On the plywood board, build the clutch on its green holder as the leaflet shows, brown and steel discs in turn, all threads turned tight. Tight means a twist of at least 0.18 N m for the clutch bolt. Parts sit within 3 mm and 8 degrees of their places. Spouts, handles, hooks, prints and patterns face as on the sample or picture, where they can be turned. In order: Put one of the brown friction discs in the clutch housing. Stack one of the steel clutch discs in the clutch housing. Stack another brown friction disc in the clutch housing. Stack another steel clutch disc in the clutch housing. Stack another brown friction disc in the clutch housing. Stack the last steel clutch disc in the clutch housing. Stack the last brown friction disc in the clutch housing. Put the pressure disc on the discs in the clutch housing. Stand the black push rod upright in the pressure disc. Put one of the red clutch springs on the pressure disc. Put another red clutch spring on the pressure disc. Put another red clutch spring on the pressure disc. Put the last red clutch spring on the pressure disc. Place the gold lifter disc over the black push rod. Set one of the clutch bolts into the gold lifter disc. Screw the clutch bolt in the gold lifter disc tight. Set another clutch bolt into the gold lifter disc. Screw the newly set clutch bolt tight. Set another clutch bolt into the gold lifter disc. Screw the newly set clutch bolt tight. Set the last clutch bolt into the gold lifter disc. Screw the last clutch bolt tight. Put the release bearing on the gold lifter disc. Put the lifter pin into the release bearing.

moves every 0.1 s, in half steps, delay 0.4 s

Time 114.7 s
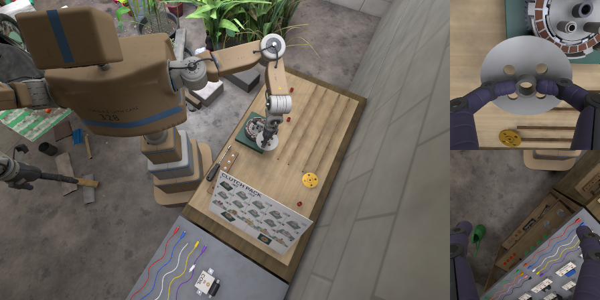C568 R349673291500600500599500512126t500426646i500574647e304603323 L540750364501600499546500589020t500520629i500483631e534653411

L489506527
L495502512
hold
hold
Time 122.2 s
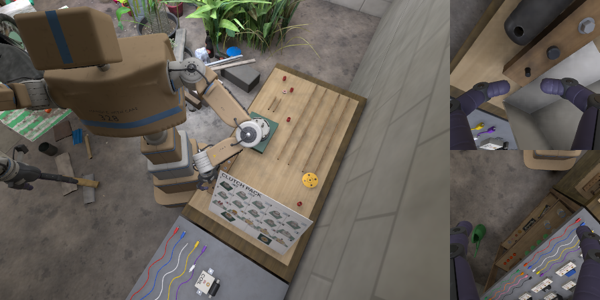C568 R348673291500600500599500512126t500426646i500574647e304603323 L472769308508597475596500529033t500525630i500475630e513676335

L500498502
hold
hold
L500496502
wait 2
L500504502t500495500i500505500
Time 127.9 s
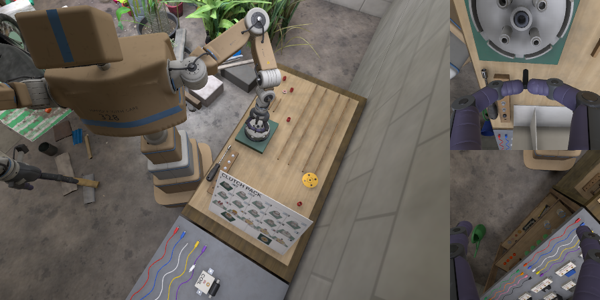C568 R349673291500600500599500512126t500426646i500574647e304603322 L527747373489596476591500459003t500510630i500491630e520645433

hold
hold
hold
hold
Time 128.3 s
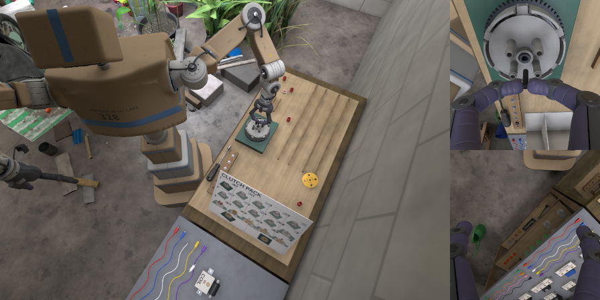C568 R349673291500600500599500512126t500426646i500574647e304603322 L532747385487597477586500448003t500510630i500491630e517644436

hold
L496498500
hold
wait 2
L498510502
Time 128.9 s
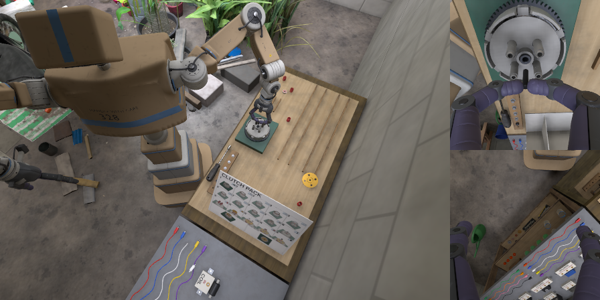C568 R349673291500600500599500512126t500426646i500574647e304603322 L532748386487597478586500448003t500510630i500491630e517644436

L498524504
L500528504
L500524502
L498520502t500496498i500505498
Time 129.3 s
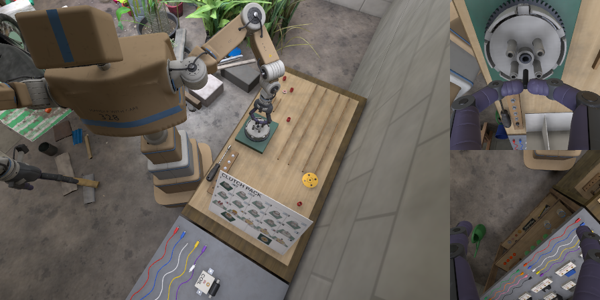C568 R349673291500600500599500512126t500426646i500574647e304603322 L532748386487597478586500448003t500510630i500491630e517644436

L498518502500500500500
L496518502
L498516500
L498508502
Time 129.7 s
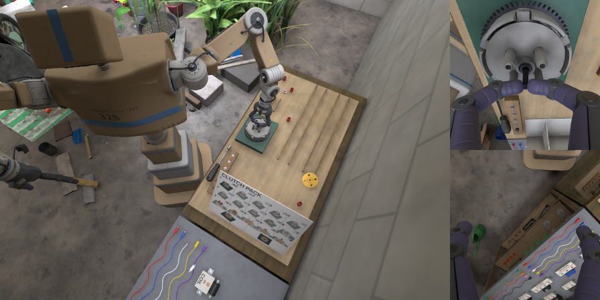C568 R349673291500600500599500512126t500426646i500574647e304603322 L532754386487597478586500448003t500510630i500491630e519647434

hold
hold
hold
L498484502
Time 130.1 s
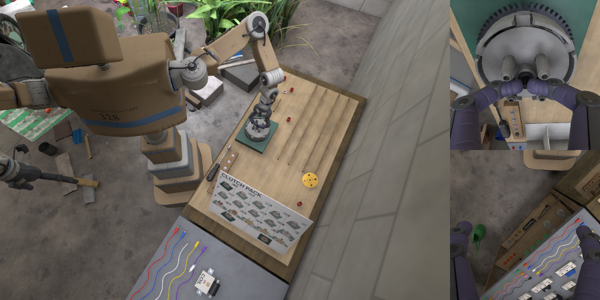C568 R349673291500600500599500512126t500426646i500574647e304603322 L532758386486597478586500448003t500510630i500491631e520649433

L498470502
L496464502
L496468502e489488511
L498480502
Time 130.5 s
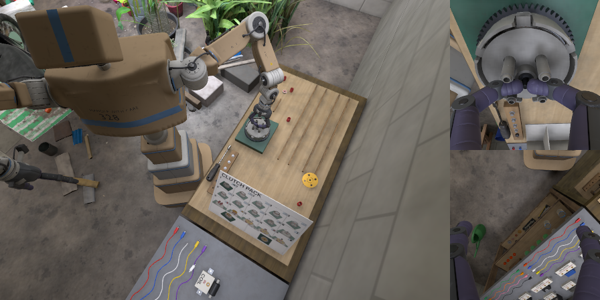C568 R349673291500600500599500512126t500426646i500574647e304603322 L532758386487597478586500448003t500510630i500491631e520650433

hold
hold
hold
L496496500514500491500
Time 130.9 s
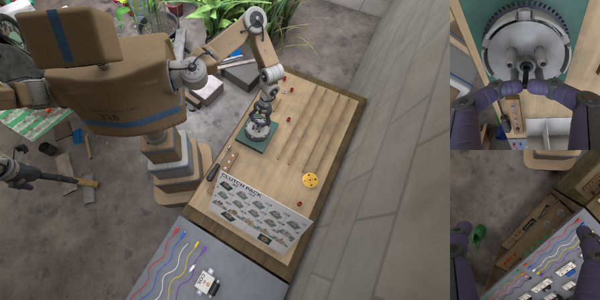C568 R349673291500600500599500512126t500426646i500574647e304603322 L532752386487597478586500448003t500510630i500491631e518646435

L494496500527500484500
L494496500535500480500
L494498500535500480500
L494498500535500480500
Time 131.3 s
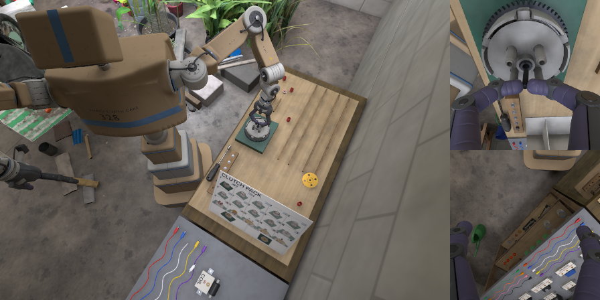C568 R349673291500600500599500512126t500426646i500574647e304603322 L532752386487597478586500448003t500510630i500491631e518646435

L494498500537500480500
L494498502537500480500
L496498500533500482500
L496498500525500487500
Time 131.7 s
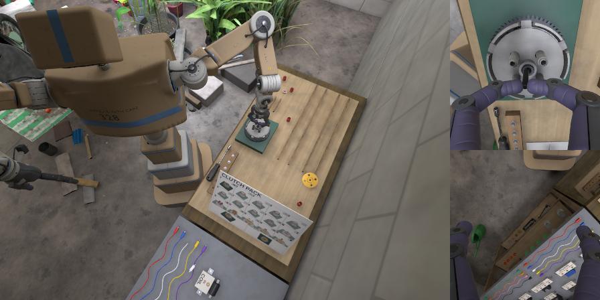C568 R349673291500600500599500512126t500426646i500574647e304603322 L532752386501600502586501448003t500510630i500491631e525645426

L496498502518500491500
L496500504512500493500
L496500502510500493500
L500496500510500493500
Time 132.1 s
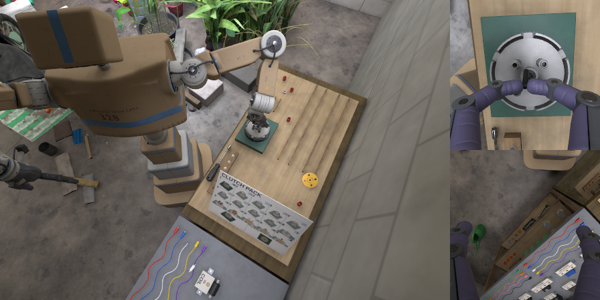C568 R349673291500600500599500512126t500426646i500574647e304603322 L532752387514596526586502448003t500510630i500491631e534649409

Re504500498 L502494500510502493500e508506458
L498500500510502493500
Re504500498 L494508502510500495500e504512460
L496510502506500498500e504512472
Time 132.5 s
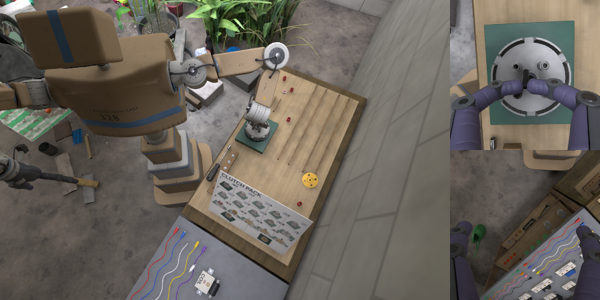C568 R349673291500600500599500512126t500426646i500574647e304603323 L531752387518593533586502449003t500510630i500491631e537654400

L494516506e503516480
Re502502500 L494518504502500498500e499522490
L496516504
hold
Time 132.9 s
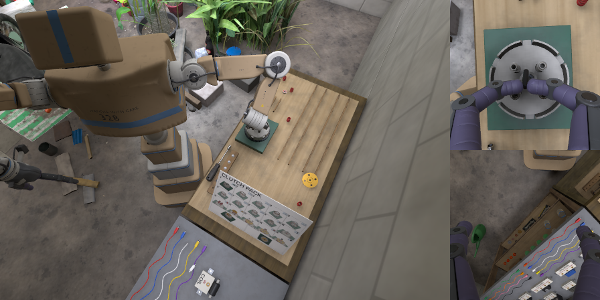C568 R349673291500600500599500512126t500426646i500574647e304603323 L532752387522589539586502448003t500510630i500491631e538656392

hold
hold
Lt500498499i500504498
Lt500499500i500501500
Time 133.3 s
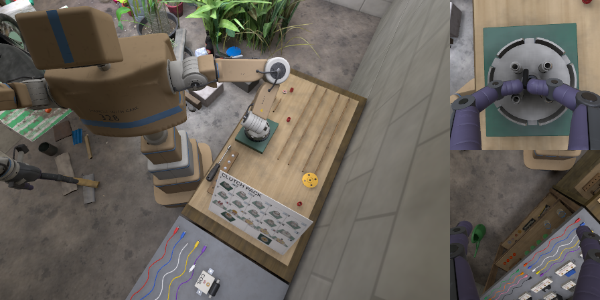C568 R349673291500600500599500512126t500426646i500574647e304603323 L531756387523588541586502448003t500510630i500491631e538660390

Lt500502500i500498500
Lt500504500i500496500
Lt500506500i500494499
Lt500506500
Lt500505500
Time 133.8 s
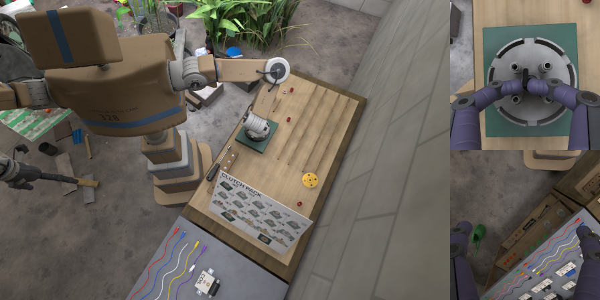C568 R349673291500600500599500512126t500426646i500574647e304603323 L531756387523588541586502448004t500510630i500490631e538660390

hold
Lt500502500
hold
hold
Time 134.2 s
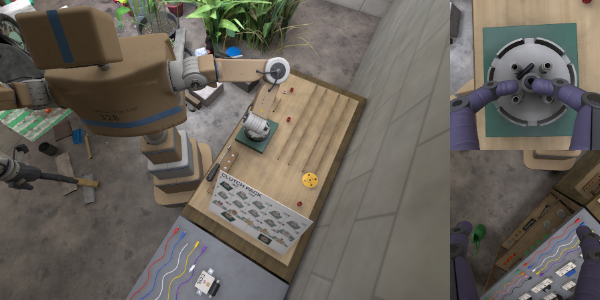C568 R349673291500600500599500512126t500426646i500574647e304603322 L531756387523588541586502448014t500516630i500485630e538660390

hold
L498486502t500511500i500490500
L498474500t500514501i500489500
L502456494494498504500t500509500e499420490
L503446488486498509500t500501499e491374484
L508448471479500513500t500497499e479364489
L512460459471500516500
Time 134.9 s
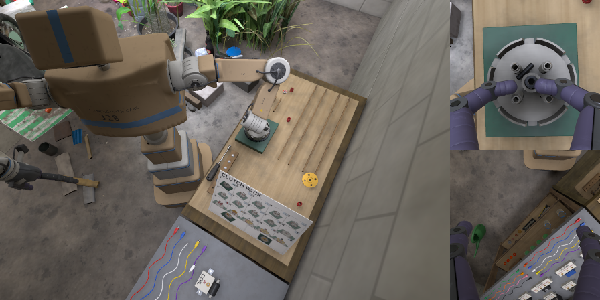C568 R349673291500600500599500512126t500426646i500574647e304603322 L531756387523589541586502448022t500521630i500482630e538659390

L516468455467500518500
L518472457467500518500
L519472455467500516500
L519472455469498514500
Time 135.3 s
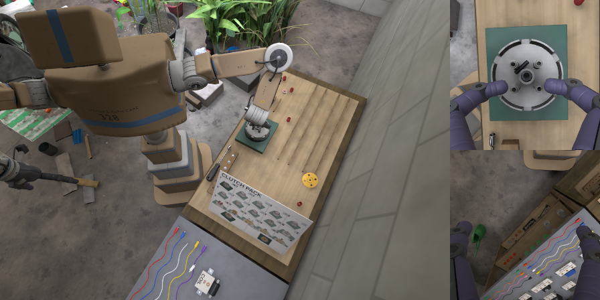C568 R349673291500600500599500512126t500426646i500574647e304603322 L532747384518592534586502449039t500529630i500473630e536639388

L514476461477498511500
L509482473486500509500
L503488486492500504500
hold
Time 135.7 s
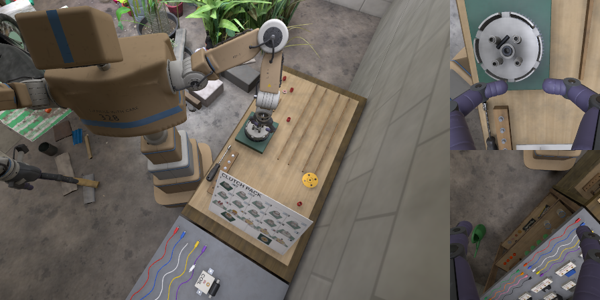C568 R349673291500600500599500512126t500426646i500574647e304603322 L535742375508599515586501448038t500528630i500473630e530624394

hold
hold
B500500501
B496504509
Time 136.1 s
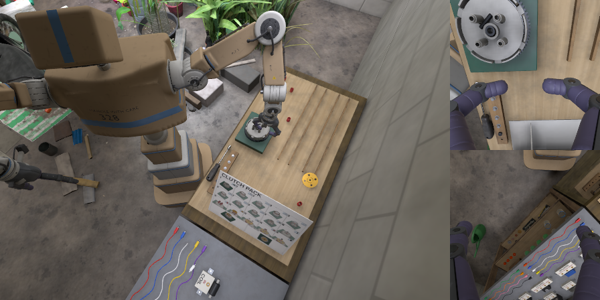C568 R349673291500600500599500512126t500426646i500574647e304603322 L538738367500600500586500449038t500528630i500473630e528622398

B489512523
B480520540
B474526553
B468531563
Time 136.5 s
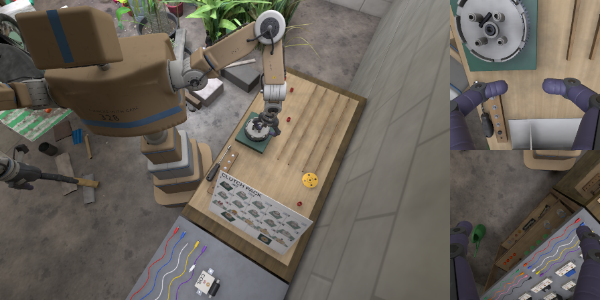C568 R349673291500600500599500512126t500426646i500574647e304603322 L538738368500600500586500449038t500528630i500473630e528621398

B466533567
B465533569
B469531564
B474526554
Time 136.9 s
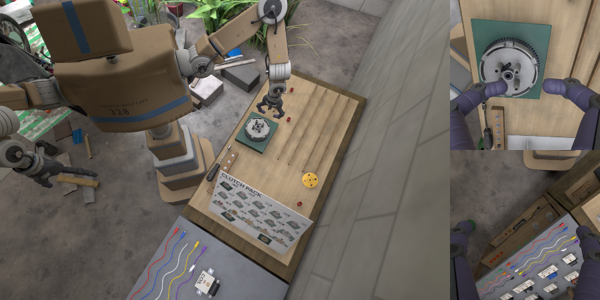C568 R368673296500600500597500525126t500426646i500574647e317603322 L546738395500600500592500460038t500528630i500473630e532621420

B481519538
B489510521
hold
hold
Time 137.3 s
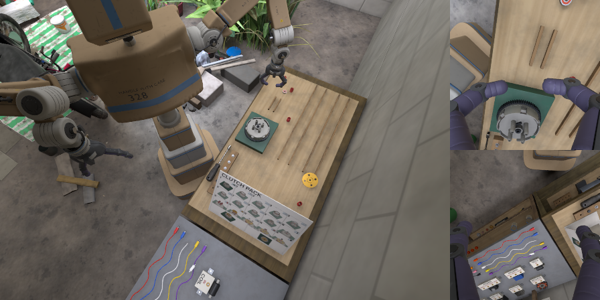C568 R396673309500600500590500543126t500426646i500574647e341603324 L552738440500600499598500478038t500528630i500473630e533621461

hold
hold
hold
hold
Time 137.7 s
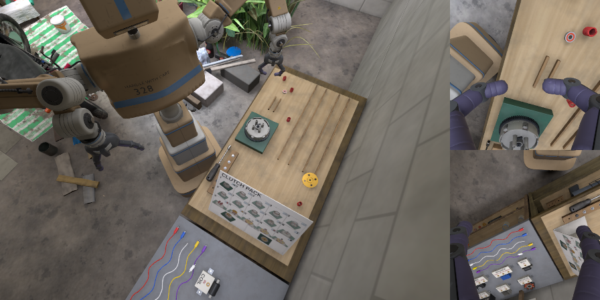C568 R403673313500600500588500547126t500426646i500574647e350603325 L552738452500600499599500484038t500528630i500473630e532621477

hold
hold
hold
hold
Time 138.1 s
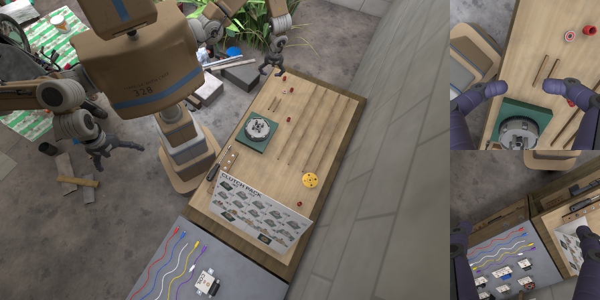C568 R403673313500600500588500547126t500426646i500574647e350603326 L552738452500600500599500483038t500528630i500473630e532622477

hold
L496498500500498500500
L492502498498496502500
L486508497496490504500e503520514
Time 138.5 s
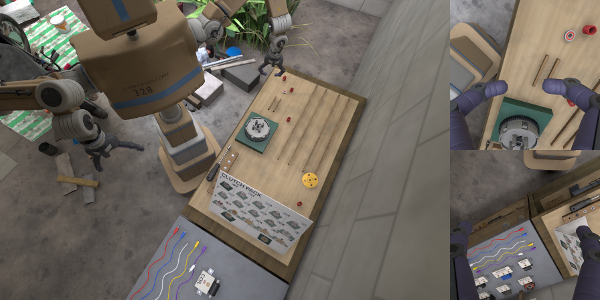C568 R403673312500600500588500547126t500426646i500574647e350603326 L552738452500600500599500483038t500528630i500473630e532621477

L482512493496486506500e501530526
L477518489494480508500e503540526
L471522484495478512500e507548524
L464526474495476514500e509558524
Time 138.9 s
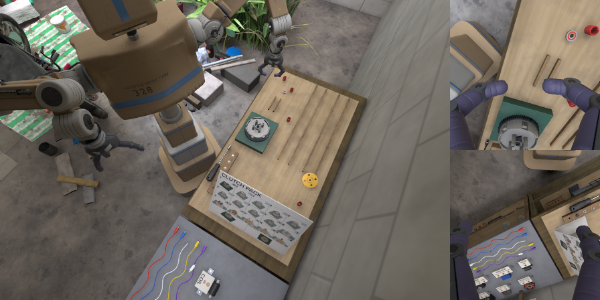C568 R403673312500600500588500547126t500426646i500574647e350603326 L551739451499600499599501486038t500528630i500473630e532622477

L462528462495476516500e515566515
L459528452495478518500e518572507
L459524444495480518500e520572497
L456518436497482520500e523574485
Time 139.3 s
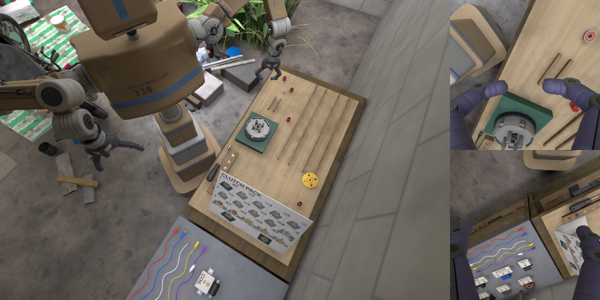C568 R403673312500600500588500547126t500426646i500574647e350603326 L546743448492600495600508500038t500528630i500473630e532629482

L460510432501486518500e527570476
L464504426505492514500e533562454
L467500414505496510500e536552436
L471492409506500506500e538544422
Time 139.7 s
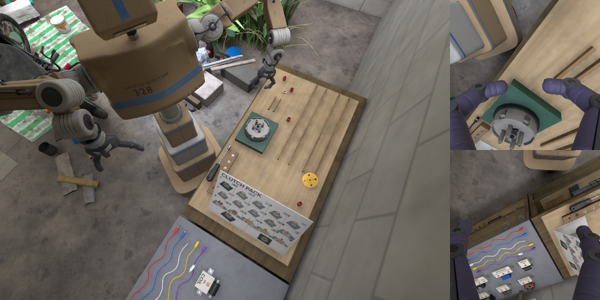C568 R403673312500600500588500547126t500426646i500574647e350603326 L539749439482598490597520514038t500528630i500473630e536643485

L477486411508502500500e537532414
Re502498500 L483478413508504492500e533508402
L491472414507506484500e530490394
L500466422507508478500e522474397
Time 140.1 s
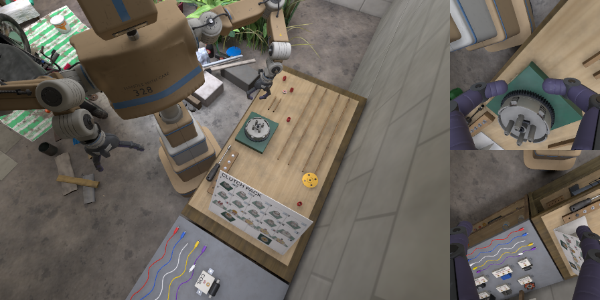C568 R403673312500600500588500547126t500426646i500574647e350603326 L531751424472596490593529521038t500528630i500473630e542656476

L506464432505506476500e513470407
L513462443503504474500e503464420
L514466457503502478500e498464432
L512470469501502482500e497466450
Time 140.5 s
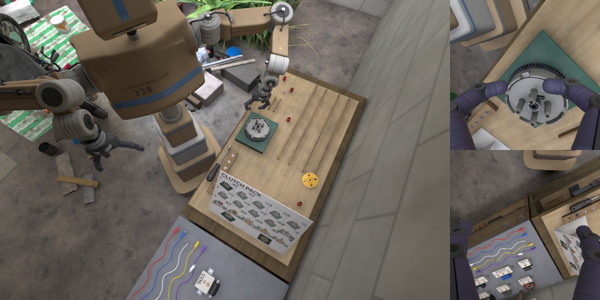C568 R403673312500600500588500547126t500426646i500574647e350603326 L528747403479598497596522520038t500528630i500473630e549659457

L509480481501502486500
L503486490
hold
hold
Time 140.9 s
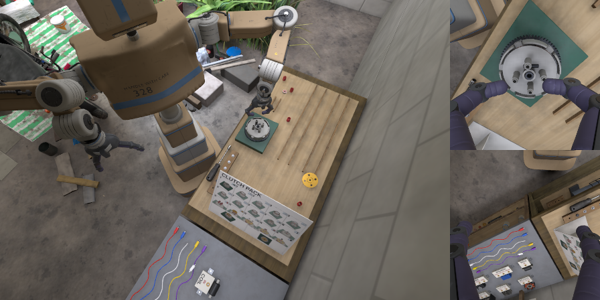C568 R403673312500600500588500547126t500426646i500574647e350603326 L532740392495600500598505517038t500528630i500473630e550652440

hold
hold
hold
L498498502
hold
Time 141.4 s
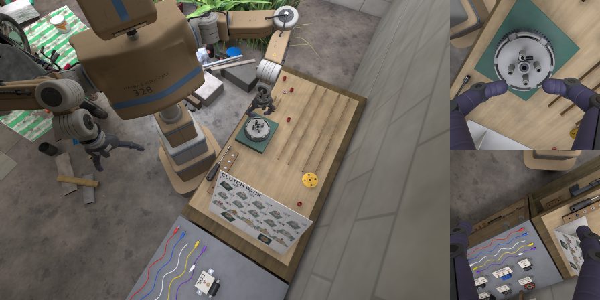C568 R403673312500600500588500547126t500426646i500574647e350603326 L533738390500600500599500517038t500528630i500473630e549649436

hold
L496496502
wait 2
L498496500500494498500
L498498502500488498500e498492492
L498498502500490498500
hold
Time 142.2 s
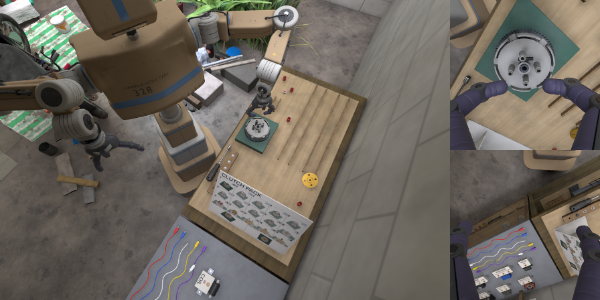C568 R403673312500600500588500547126t500426646i500574647e350603326 L533738391500600500599500517038t500528630i500473630e550649436

hold
hold
L494506502
L494516502
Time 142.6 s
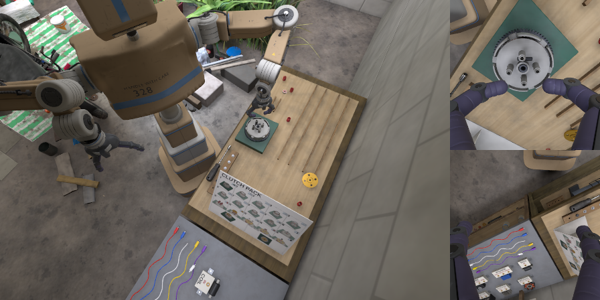C568 R403673312500600500588500547126t500426646i500574647e350603326 L533738391500600500598500522038t500528630i500473630e549648436

L494520502
L496522502
L498522502
L498524502
L496522500
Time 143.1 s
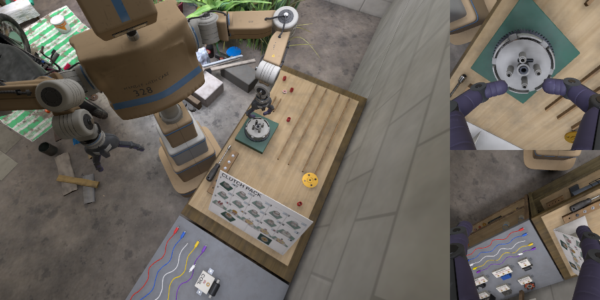C568 R403673312500600500588500547126t500426646i500574647e350603326 L533741391501600500597499522038t500528630i500473630e549649436

L498522500
L498522502
L496522502
L496524502
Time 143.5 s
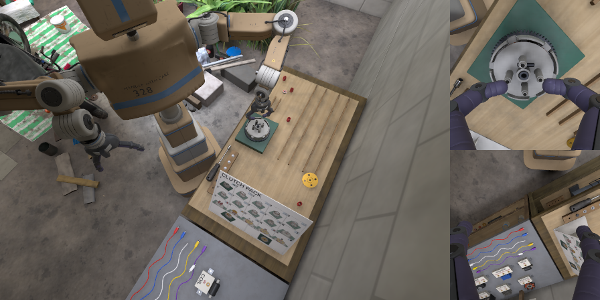C568 R403673312500600500588500547126t500426646i500574647e350603326 L533745391500600500598499522038t500528630i500473630e549651435

L498524500
L498522502
L498520500
L496522502
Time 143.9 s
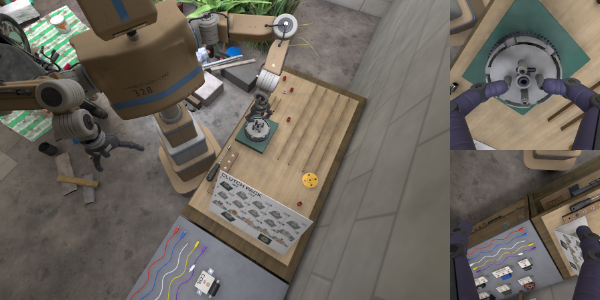C568 R403673312500600500588500547126t500426646i500574647e350603326 L532751391501600500598499522038t500528630i500473630e549654433

L496520500
L498518502
L498514500
hold
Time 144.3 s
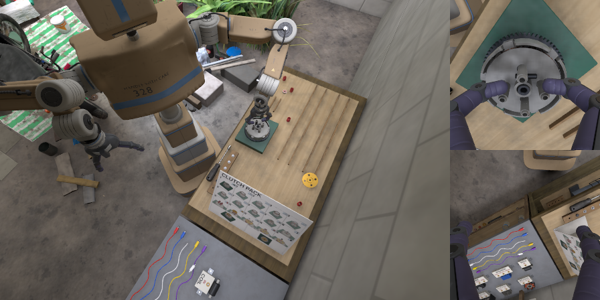C568 R403673312500600500588500547126t500426646i500574647e350603326 L533757391501600500598499522038t500528630i500473630e549657432

hold
hold
L498498502
Lt500495500i500505500
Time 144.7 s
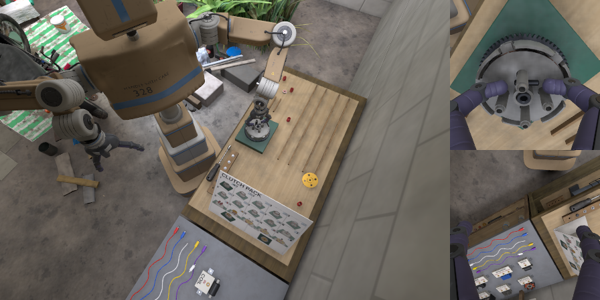C568 R403673312500600500588500547126t500426646i500574647e350603326 L533761391501600500598499522038t500528630i500473630e549659431

hold
L498498500
Lt500498500i500505500
Lt500498500i500505500
L498498502i500505500
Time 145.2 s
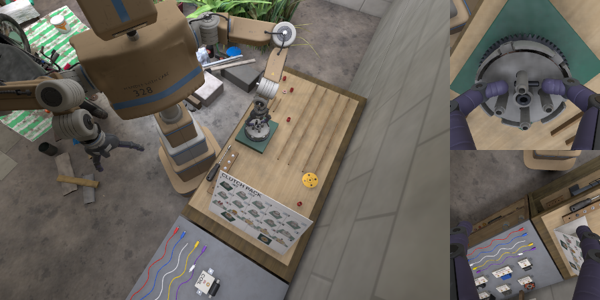C568 R403673312500600500588500547126t500426646i500574647e350603326 L533761391501600500598499522034t500525630i500475630e549660431

Lt500497500i500505500
Lt500501500i500501500
Lt500499499i500504498
L498492500t500497498i500506497
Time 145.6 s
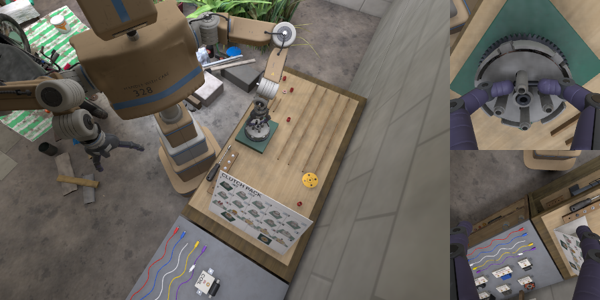C568 R403673312500600500588500547126t500426646i500574647e350603326 L533761391501600500597499522026t500522630i500480630e549660431

L498484500
L498478502t500495498i500506497
L496478502
Re506500500 L496474500e500482500
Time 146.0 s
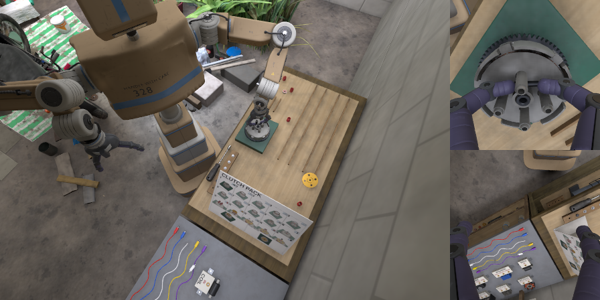C568 R403673312500600500588500547126t500426646i500574647e350603326 L533761391501600500597499522024t500522630i500482630e549660431

L498468500
L498468502
L496472502
L498480502
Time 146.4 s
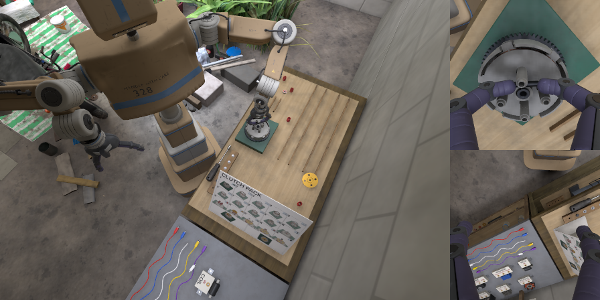C568 R403673312500600500588500547126t500426646i500574647e350603326 L533758391501600500597499522024t500522630i500482630e549658432

hold
L498496500
hold
hold
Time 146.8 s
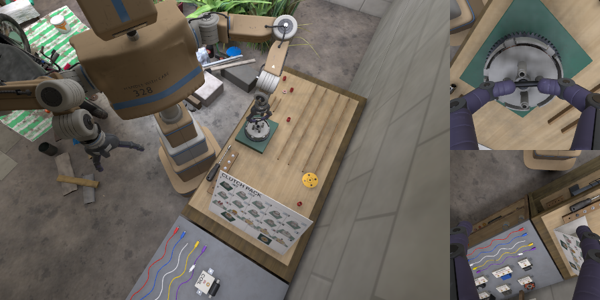C568 R403673312500600500588500547126t500426646i500574647e350603326 L533752391501600500597499522024t500522630i500482630e549655433

hold
L511496513
L530496526
L555496545
L571498558
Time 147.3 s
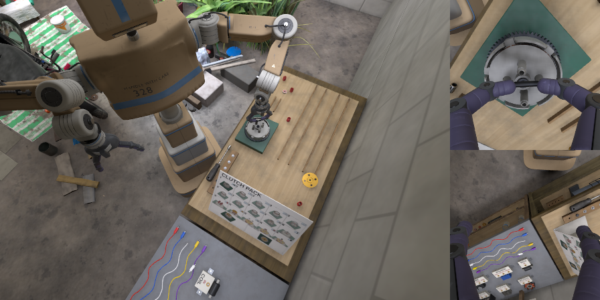C568 R403673312500600500588500547126t500426646i500574647e350603326 L533752391501600500597499522024t500522630i500482630e549654433

L580506566
L584514567
L580524566
L580530566
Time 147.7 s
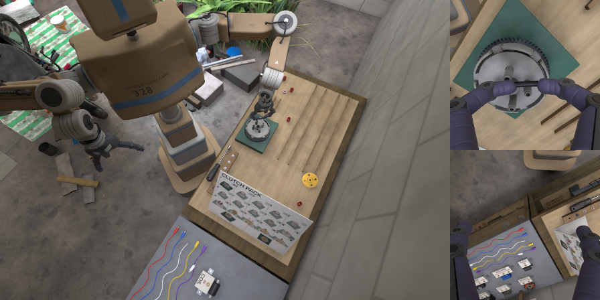C568 R403673312500600500588500547126t500426646i500574647e350603326 L537751394501600500598499522024t500522630i500482630e550655440

L576534564
L578538566
L573538560
L567540556
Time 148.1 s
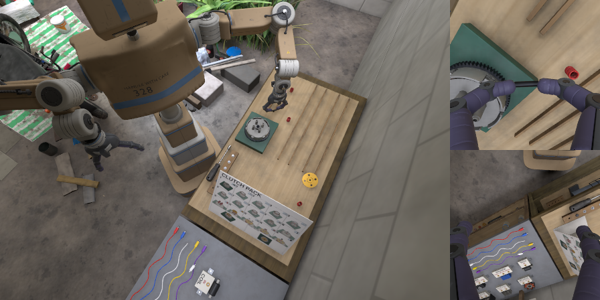C568 R403673312500600500588500547126t500426646i500574647e350603326 L557755409500600500597500522024t500522630i500482630e549657454

L548544541
L525546523
L506538508
L498526502
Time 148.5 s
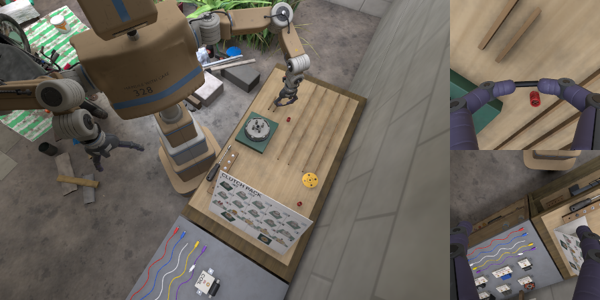C568 R403673312500600500588500547126t500426646i500574647e350603326 L573763422500600500597500522024t500522630i500482630e548660458

L496512500
hold
hold
hold
